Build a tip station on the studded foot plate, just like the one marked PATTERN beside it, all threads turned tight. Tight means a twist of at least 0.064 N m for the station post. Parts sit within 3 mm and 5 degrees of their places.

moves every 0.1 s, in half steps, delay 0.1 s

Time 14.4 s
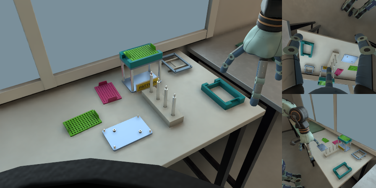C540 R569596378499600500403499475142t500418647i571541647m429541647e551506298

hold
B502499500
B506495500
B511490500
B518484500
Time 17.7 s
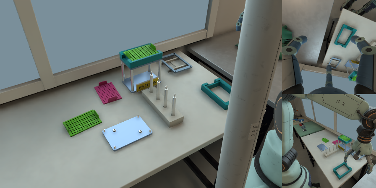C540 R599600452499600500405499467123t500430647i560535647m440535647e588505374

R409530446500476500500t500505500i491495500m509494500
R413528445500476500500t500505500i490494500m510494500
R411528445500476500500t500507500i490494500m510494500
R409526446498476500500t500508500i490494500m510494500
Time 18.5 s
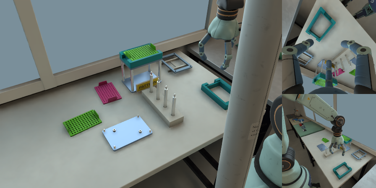C540 R560612428501600501423501436077t500447647i537521647m462521647e583501360

R409528446498476502500t500511500i489494500m511494500
R409528446498476502500t500512500i489494500m511494500
R409526446498478502500t500512500i490494500m510494500
R411526447498478502500t500512500i495497500m505497500
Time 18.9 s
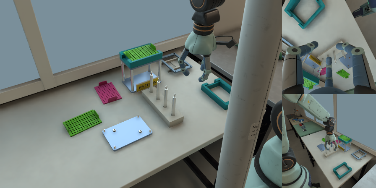C540 R541618416501600500436501423049t500461647i525514647m475514647e581501360

R416524450498478502500t500513500i496498500m504498500
R435518463498482502500t500504500i497499499m503499499
R456514475500488500500t500503498i493496497m507496497
R477508487t500504500i499500500m501500500
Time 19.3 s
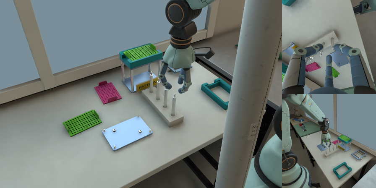C540 R525622406500600500448500415033t500472647i520512647m480512647e575502363

Rt500506499i496497499m504497499
R500498502498500502500t500509498i492495497m508495497
Rt500501501i502501501m498501501
R500500500t500499501
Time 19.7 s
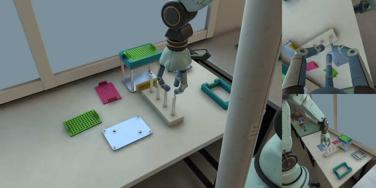C540 R523623405500600500449500414019t500479645i513508644m487508644e573503364

hold
hold
R503514495
R508528488
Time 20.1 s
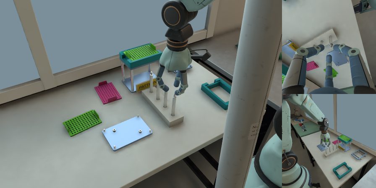C540 R523623405500600500449500414029t500477647i519511647m481511647e573503364

R506538491
R501544496
R500544500
R500538500
